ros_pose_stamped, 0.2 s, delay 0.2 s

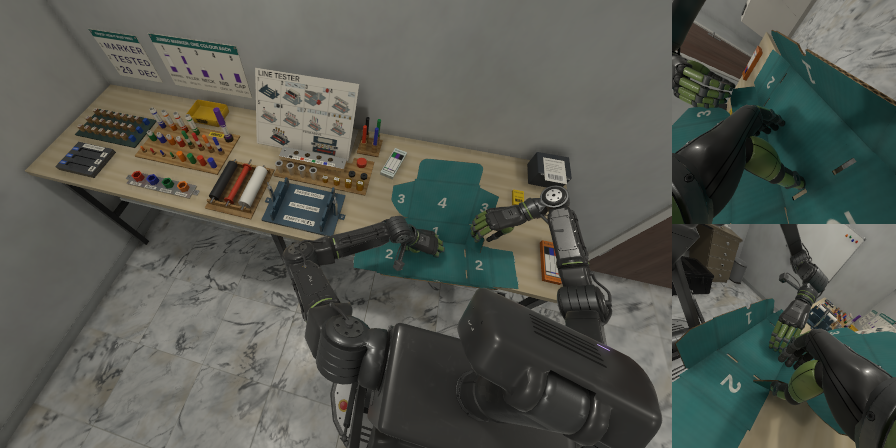R 514 -129 901, -16 21 -96, -31 92 25, 32, tips 15 23 125, 21 70 125, 4 70 126, -12 71 122, -28 73 109. L 459 48 817, 27 0 -96, -7 100 -2, 87, tips 15 5 125, 21 -98 125, 4 -98 125, -13 -99 122, -28 -98 106. Base. Camera -34 202 1783, 47 15 -87, 27 -96 -2
right_pose: {position: {x: 0.5138, y: -0.1286, z: 0.9007}, orientation: {x: 0.168, y: -0.977, z: -0.116, w: 0.064}}
right_gripper: {position: 0.0323}
right_thumb: {thumb_x: 0.0151, thumb_y: 0.0231, thumb_z: 0.1246}
right_index: {index_x: 0.0210, index_y: 0.0705, index_z: 0.1253}
right_middle: {middle_x: 0.0041, middle_y: 0.0703, middle_z: 0.1256}
right_ring: {ring_x: -0.0123, ring_y: 0.0712, ring_z: 0.1216}
right_little: {little_x: -0.0277, little_y: 0.0732, little_z: 0.1091}
left_pose: {position: {x: 0.4585, y: 0.0478, z: 0.8170}, orientation: {x: -0.034, y: 0.990, z: -0.005, w: 0.136}}
left_gripper: {position: 0.0875}
left_thumb: {thumb_x: 0.0151, thumb_y: 0.0046, thumb_z: 0.1249}
left_index: {index_x: 0.0211, index_y: -0.0976, index_z: 0.1254}
left_middle: {middle_x: 0.0040, middle_y: -0.0982, middle_z: 0.1254}
left_ring: {ring_x: -0.0127, ring_y: -0.0990, ring_z: 0.1216}
left_little: {little_x: -0.0279, little_y: -0.0978, little_z: 0.1058}
base: {forward: 0.0000, left: 0.0000, turn_left: 0.000}

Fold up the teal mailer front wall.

right_pose: {position: {x: 0.5284, y: -0.1275, z: 0.8930}, orientation: {x: 0.200, y: -0.974, z: -0.102, w: 0.027}}
right_gripper: {position: 0.0325}
right_thumb: {thumb_x: 0.0152, thumb_y: 0.0228, thumb_z: 0.1245}
right_index: {index_x: 0.0210, index_y: 0.0702, index_z: 0.1247}
right_middle: {middle_x: 0.0033, middle_y: 0.0704, middle_z: 0.1252}
right_ring: {ring_x: -0.0123, ring_y: 0.0711, ring_z: 0.1216}
right_little: {little_x: -0.0275, little_y: 0.0737, little_z: 0.1094}
left_pose: {position: {x: 0.4571, y: 0.0498, z: 0.8014}, orientation: {x: -0.035, y: 0.991, z: -0.011, w: 0.132}}
left_gripper: {position: 0.0727}
left_thumb: {thumb_x: 0.0221, thumb_y: -0.0032, thumb_z: 0.1256}
left_index: {index_x: 0.0210, index_y: -0.0998, index_z: 0.1254}
left_middle: {middle_x: 0.0040, middle_y: -0.0980, middle_z: 0.1254}
left_ring: {ring_x: -0.0127, ring_y: -0.0988, ring_z: 0.1217}
left_little: {little_x: -0.0282, little_y: -0.0991, little_z: 0.1055}
base: {forward: 0.0001, left: 0.0000, turn_left: 0.000}
